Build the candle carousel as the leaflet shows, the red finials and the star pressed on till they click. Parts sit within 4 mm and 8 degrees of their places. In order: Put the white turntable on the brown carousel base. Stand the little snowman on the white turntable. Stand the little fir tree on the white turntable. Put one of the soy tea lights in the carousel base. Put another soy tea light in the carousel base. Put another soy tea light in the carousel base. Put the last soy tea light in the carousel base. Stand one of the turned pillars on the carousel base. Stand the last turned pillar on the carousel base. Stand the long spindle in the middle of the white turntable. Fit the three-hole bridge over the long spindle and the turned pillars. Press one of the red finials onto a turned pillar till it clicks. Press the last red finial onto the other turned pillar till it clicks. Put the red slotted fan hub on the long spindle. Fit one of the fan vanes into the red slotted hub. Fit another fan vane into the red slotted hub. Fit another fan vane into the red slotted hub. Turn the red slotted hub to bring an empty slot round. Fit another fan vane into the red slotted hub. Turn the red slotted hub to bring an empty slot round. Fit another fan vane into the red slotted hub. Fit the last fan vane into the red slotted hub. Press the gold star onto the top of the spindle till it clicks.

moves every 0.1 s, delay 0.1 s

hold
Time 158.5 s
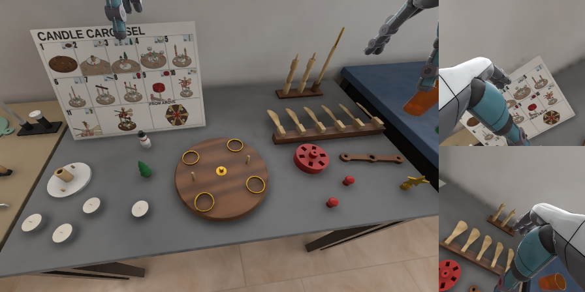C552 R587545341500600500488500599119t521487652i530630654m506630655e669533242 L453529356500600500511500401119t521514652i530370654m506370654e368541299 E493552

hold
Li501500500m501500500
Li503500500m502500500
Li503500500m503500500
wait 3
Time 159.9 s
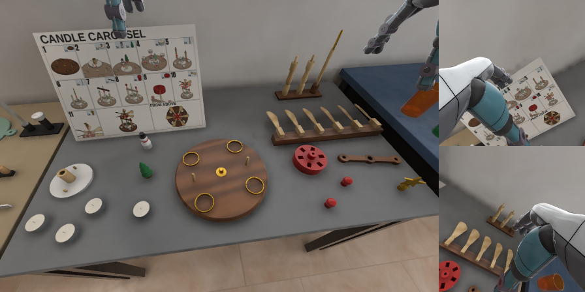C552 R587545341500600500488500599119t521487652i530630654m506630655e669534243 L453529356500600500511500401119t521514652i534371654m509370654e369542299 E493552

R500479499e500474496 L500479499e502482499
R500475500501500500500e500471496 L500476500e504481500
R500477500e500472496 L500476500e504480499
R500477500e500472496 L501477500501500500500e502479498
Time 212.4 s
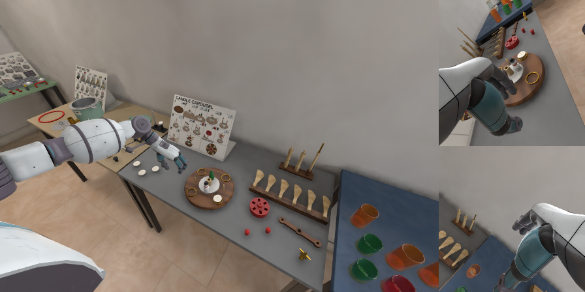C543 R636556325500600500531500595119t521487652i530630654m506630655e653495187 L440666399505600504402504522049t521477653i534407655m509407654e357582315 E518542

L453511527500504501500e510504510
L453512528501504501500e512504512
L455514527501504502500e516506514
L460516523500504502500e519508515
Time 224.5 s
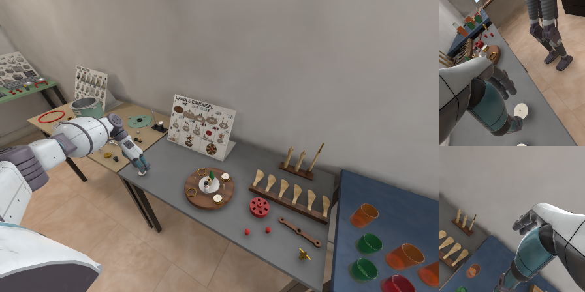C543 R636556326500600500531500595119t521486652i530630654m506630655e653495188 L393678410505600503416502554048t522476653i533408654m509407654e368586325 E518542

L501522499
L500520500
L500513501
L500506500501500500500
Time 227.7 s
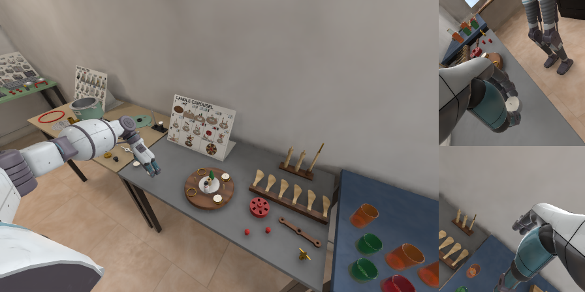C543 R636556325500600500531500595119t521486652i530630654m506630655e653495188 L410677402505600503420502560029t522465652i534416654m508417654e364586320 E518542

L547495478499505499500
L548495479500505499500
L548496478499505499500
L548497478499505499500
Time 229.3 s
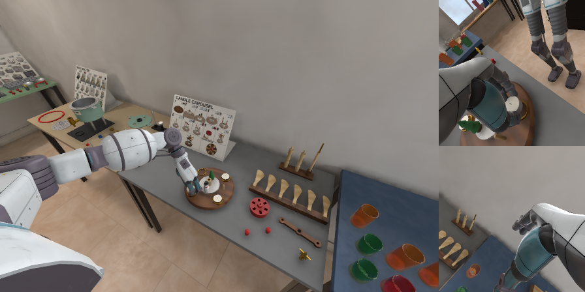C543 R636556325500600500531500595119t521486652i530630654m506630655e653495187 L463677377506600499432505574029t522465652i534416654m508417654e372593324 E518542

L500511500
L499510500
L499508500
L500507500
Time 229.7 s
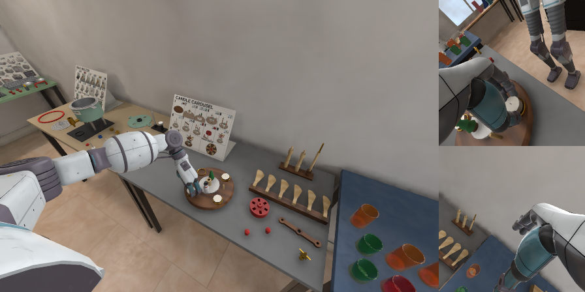C543 R636556325500600500531500595119t521486652i530630654m506630655e652495187 L463681377506600498433506574029t522465652i534416654m508417654e373595324 E518542

hold
Lt502471490i498517495m500513496
hold
hold
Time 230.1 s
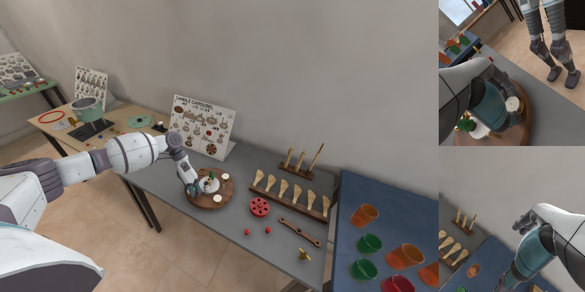C542 R636556325500600500531500595119t521486652i530630654m506630655e653495188 L463682377507600498433506574029t522466652i534416654m509417653e374596325 E518542

Lt502477493i498512496m500509497
Lt501492498i499504499m500503499
Lt501500500i500499500m499500500
Lt500501500m500499500
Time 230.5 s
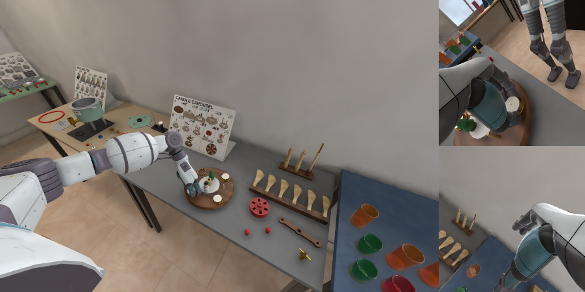C543 R636556325500600500531500595119t521486652i530630654m506630655e653495188 L463682377507600498433506574029t521466652i534416654m509417653e374596324 E518542

Li500499500
Li500499500m500498501
Lt500501499i500497500m500496501
Li500496500m500495501
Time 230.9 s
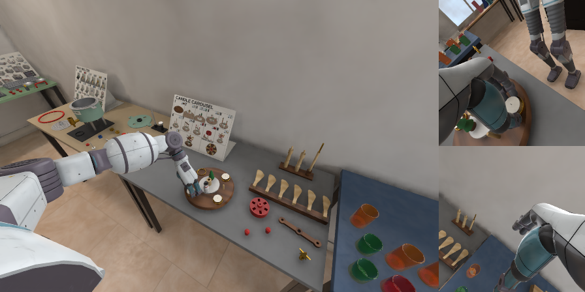C543 R636556325500600500531500595119t521486652i530630654m506630655e653495188 L463682377507600498433506574033t522469653i534415654m509417652e374596324 E518542

L500502500t500502500i500498500m500495502
Lt500501500m500495502
Li500501500m500494502
Lm500494502
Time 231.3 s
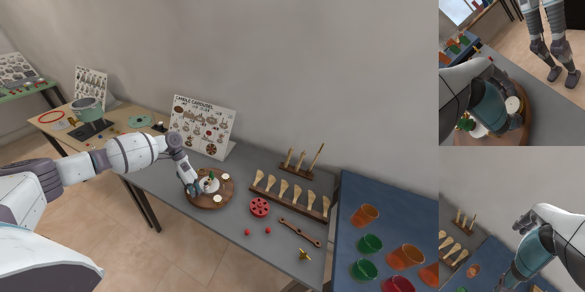C543 R636556325500600500531500595119t521486652i530630654m506630655e653495187 L463682377507600498433506574037t521471652i534412654m508415652e374596324 E518542

hold
Lm501494503
L500499499t500503500i500498500m501491503
L500492499t500503501m501489504
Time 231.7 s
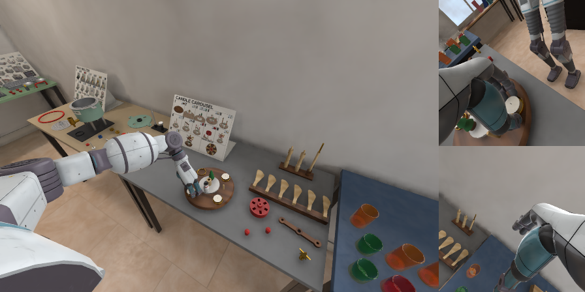C543 R636556325500600500531500595119t521486652i530630654m506630655e653495188 L463682377507600498433506574037t521471652i534412654m509414652e374596324 E518542

L497483502500499500500t500505501i500496500m500493501e494489501
L489474508500496500500t500504501m500500499
L477474513500492500500i500497500m500503499
L466481518500487500500
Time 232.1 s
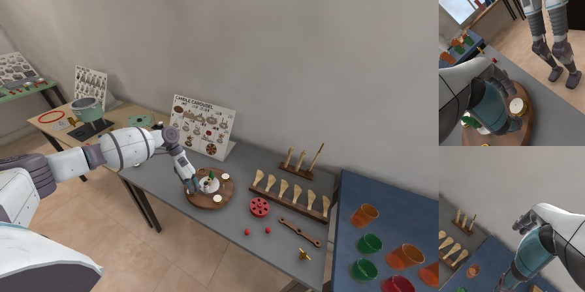C543 R636556325500600500531500595119t521486652i530630654m506630655e652495187 L460674379506600499430505571049t521476653i534408654m509405655e371592324 E518542

L457488524500485500500
L453493527500484500500e481485489
L453498527501483500500e483486489
L454500527501483501500e485489490
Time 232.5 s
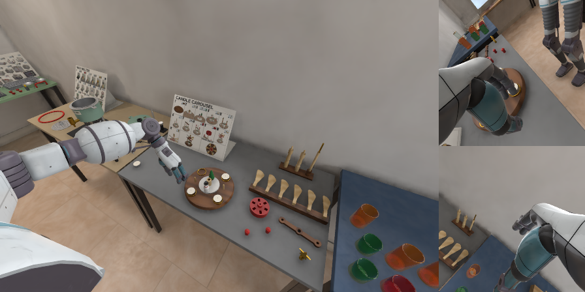C543 R636556325500600500531500595119t521486652i530630654m506630655e653495187 L445670388506600500418505557049t521477653i534407654m509407655e363585320 E518542

L454501527501483501500e488492491
L453503527501483501500e490494492
L453501527501483500500e492494493
L453502527501483500500e495496495
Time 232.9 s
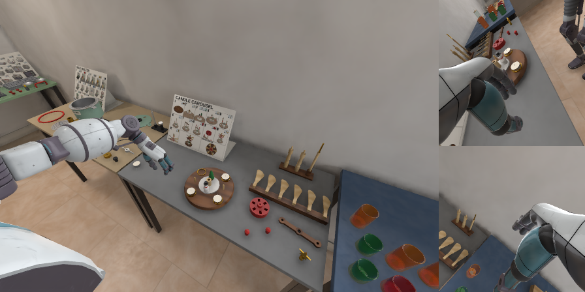C543 R636556325500600500531500595119t521486652i530630654m506630655e653495187 L422670401505600503405504532049t521477653i534407654m509407655e357582316 E518542

L453503527501483501500e496497497
L453504527501484501500e498499499
L454505526501484501500e500500501
L455504527501483501500
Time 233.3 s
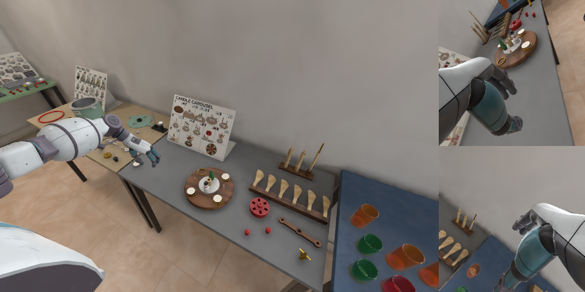C543 R636556325500600500531500595119t521486652i530630654m506630655e653495188 L405671411504600504401504511049t521477653i534407654m509407655e356581315 E518542

L456505527501483501500
L458510524501485501500
L465512520501488501500
L479513513500492501500
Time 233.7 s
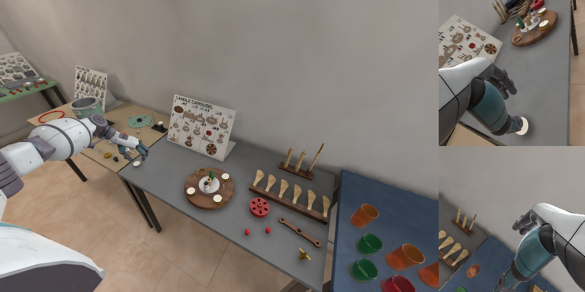C543 R636556325500600500531500595119t521486652i530630654m506630655e653495188 L386673423503600505401504487049t521477653i534407654m509407655e359583317 E518542

L490511507500496502500
hold
L500501500
hold
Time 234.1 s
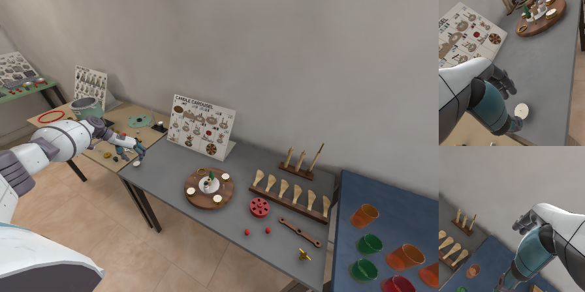C543 R636556325500600500531500595119t521487652i530630654m506630655e652495187 L380677426502600505402503479049t521477653i534407654m509407655e363585319 E518542

hold
L500506501
L501513501
L501520500500499499500
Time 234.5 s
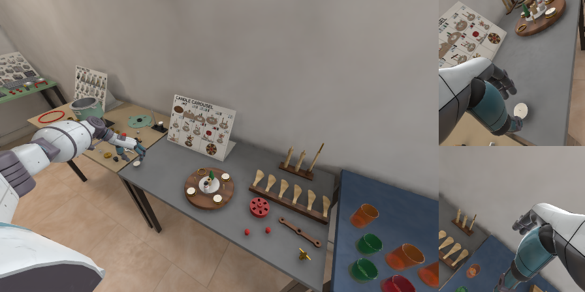C543 R636556325500600500531500595119t521486652i530630654m506630655e653495188 L380679427501600505402502479049t521477653i534407654m509407655e363586320 E518542

L501522500
L500520500
L501514500
L500507500
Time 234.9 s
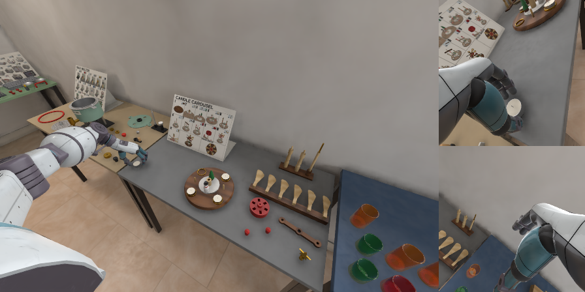C543 R636556325500600500531500595119t521486652i530630654m506630655e653495187 L380686426502600505402503479049t521477653i534407654m509407655e367591321 E518542

L500503500
hold
Lt500498500i500501500m500502500
Lt500494500i500504500m500506500
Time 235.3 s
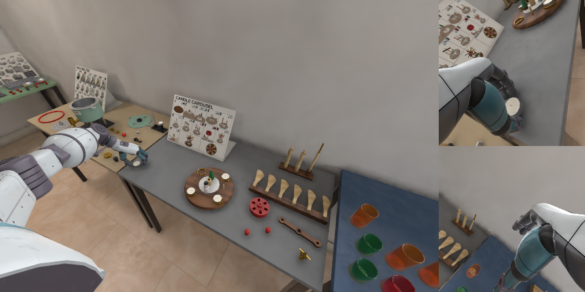C543 R636556325500600500531500595119t521486652i530630654m506630655e652495188 L380688427502600505402503479049t521477653i534407654m509407655e369592322 E518542

Lt500491500i500508500m500509500
Lt500489500i500510500m500506500
Lt500495500i500504500m500505500
Lt500496500i500504500m500504500
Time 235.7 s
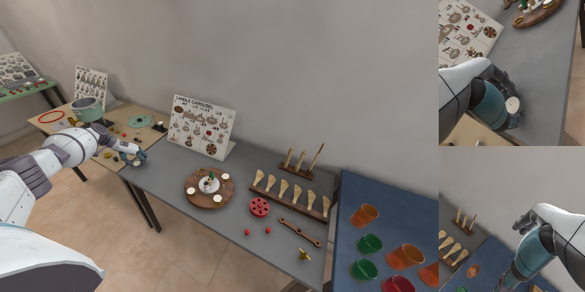C543 R636556325500600500531500595119t521486652i530630654m506630655e653495188 L380688427502600505402503478034t521469654i534416654m509415655e368591322 E518542

Lt501494499i499502500m500503499
Lt502481495i499508498m499508497
Lt503468489i498513496m499513494
Lt503469489i498514495m499514494
L501500500t503469490i498516496m499515495
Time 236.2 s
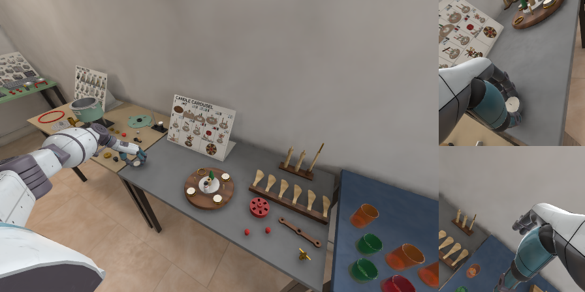C543 R636556325500600500531500595119t521486652i530630654m506630655e653495187 L380688427502600505402503478029t521467653i534417654m509417654e368591322 E518542

L500495500m499516495e496493499
L500489500t503469489i498517495
L500484500t503470490i498516495m500514494
L500486500t502473492i498514496m500513495
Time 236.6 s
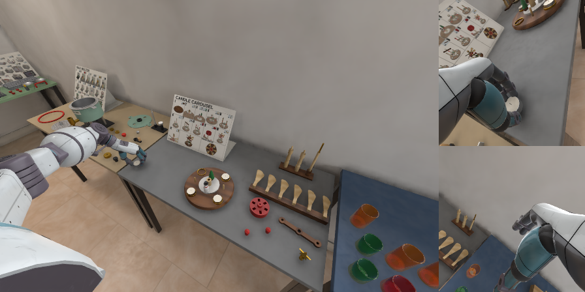C543 R636556325500600500531500595119t521486652i530630654m506630655e652495187 L380686426502600505402503479029t521466653i534417655m508418654e367589321 E518542

L500492500t502476493i498513497m500511496
Lt502477493i498512497
L500500500t502478494i498511497m500510496
Lt501480495m500509497
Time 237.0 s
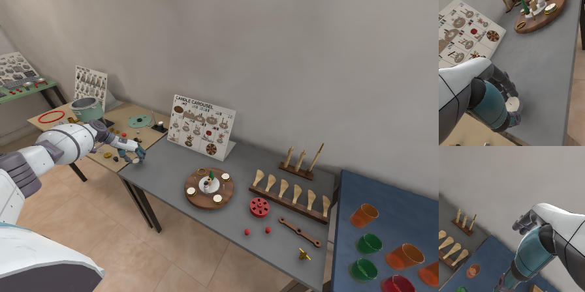C543 R636556325500600500531500595119t521486652i530630654m506630655e653495188 L380682427502600505402503479029t521467653i534417655m509418654e365588321 E518542

L501499500t501481495i499510497
L506496499
L513492497
L528490494
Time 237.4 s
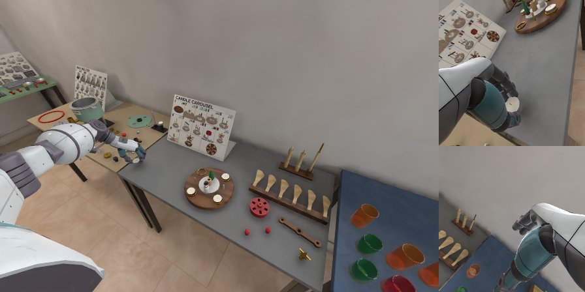C543 R636556325500600500531500595119t521486652i530630654m506630655e653495187 L381682426502600505402503479029t521467653i534417654m509418654e364587320 E518542

L542491492
L551493490
L554493490e493493495
L554494489e495494498
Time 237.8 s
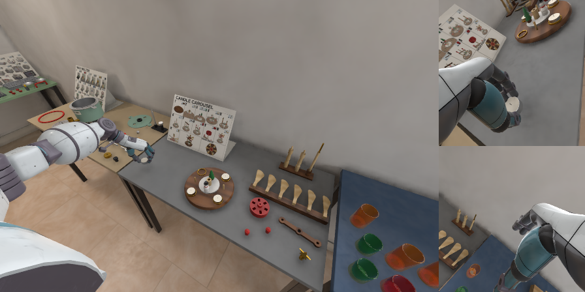C543 R636556325500600500531500595119t521486652i530630654m506630655e653495188 L394678424501600505402503478029t521467653i534417654m509418654e359585316 E518542

L553494490500500498500e498497500
L553496489
L554494490
L554494490
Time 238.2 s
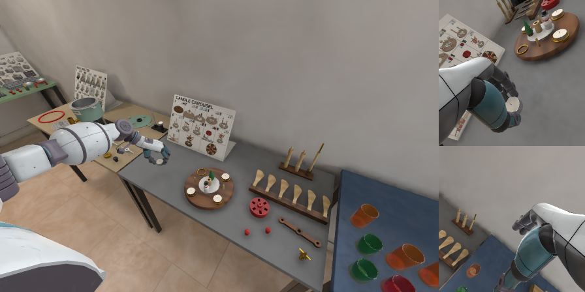C543 R636556325500600500531500595119t521486652i530630654m506630655e653495187 L420676418502600505402503478029t521467653i534417654m509418654e358583315 E518542

L554497489500501499500
L554496489e509502509
L554496490e511502511
L554496490500500499500e513504512
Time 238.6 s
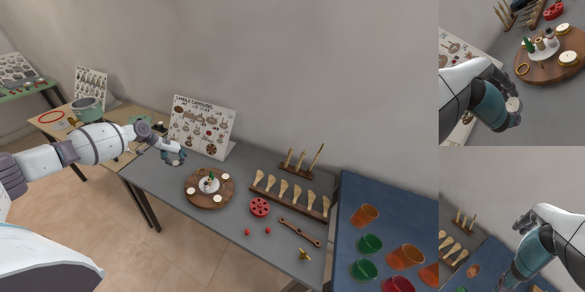C543 R636556325500600500531500595119t521486652i530630654m506630655e653495188 L443674414503600505402504479029t521467653i534417654m509418654e361585318 E518542

L553500489
L550502491500500499500
L544505491
L530508494500500499500
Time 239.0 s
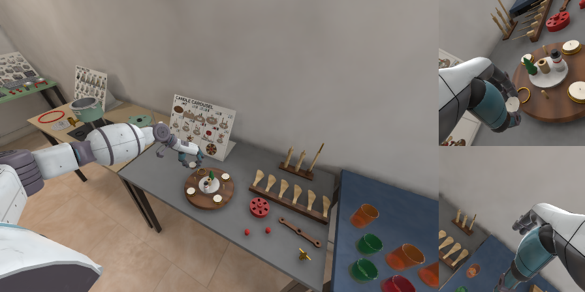C543 R636556325500600500531500595119t521486652i530630654m506630655e652495188 L465674410503600505402504479029t521467653i534417654m509418654e368587323 E518542

L515510497
L505507499
L501503500
hold
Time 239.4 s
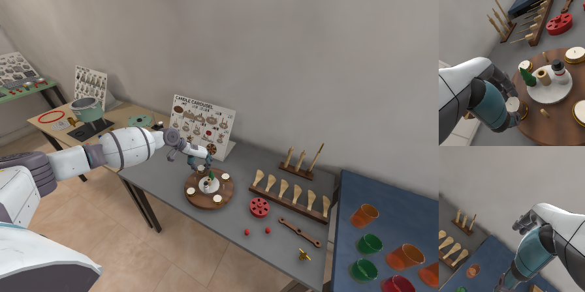C543 R636556325500600500531500595119t521487652i530630654m506630655e652495187 L473677408504600505402505479029t521467653i534417654m509418654e372591325 E518542

hold
L500505500499500500500
L500509500
L500511500499500501500
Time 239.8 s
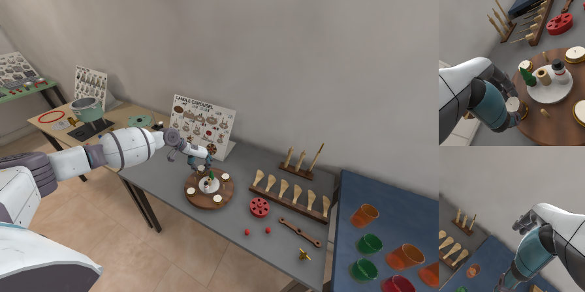C543 R636556325500600500531500595119t521486652i530630654m506630655e652495187 L474678408504600504402505479029t521467653i534417654m509418654e372591325 E518542

L500509501
L500508500e503501502
L500507500e502500501
L499505500
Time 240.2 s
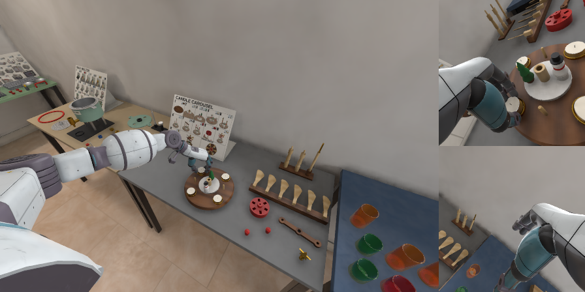C543 R636556325500600500531500595119t521486652i530630654m506630655e653495187 L474682408504600503402504479029t521467653i534417654m509418654e374593326 E518542

Lt502479494i498511497
Lt502478494m500509497
hold
Lt501482496i498509498m500507498
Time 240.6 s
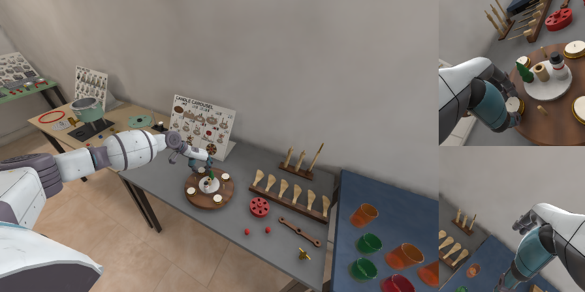C542 R636556326500600500531500595119t521486652i530630654m506630655e652495188 L474682409504600504402505479029t521467653i534418654m509418654e374593326 E518542

Lt500494499i499503500m500503500
Lt500501500i500499500m500500501
Lm500499501
hold
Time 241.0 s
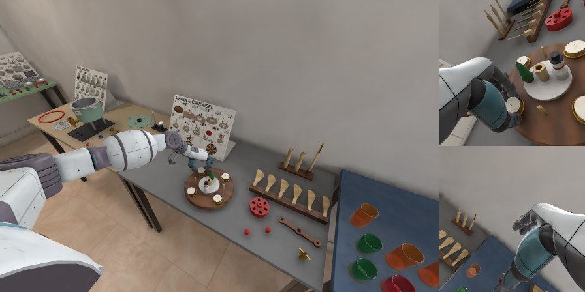C543 R636556326500600500531500595119t521486652i530630654m506630655e653495188 L474682408504600504402505479031t521469653i534417655m509418654e374593326 E518542

Lt500500499i500499500m500498501
Lt500502500i500496500m500495501
Lt500503500i500496500m500494501
Lm500493501
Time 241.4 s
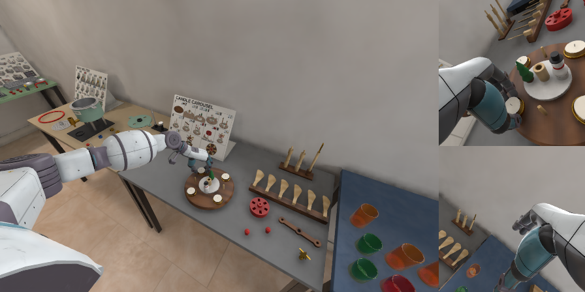C543 R636556326500600500531500595119t521486652i530630654m506630655e653495188 L474682408504600504402505479034t521471653i534415654m509418653e374593326 E518542

L500503500t500501500i501500500m500493502
Li500501500m500493502
Lm500493502
Lm500493503
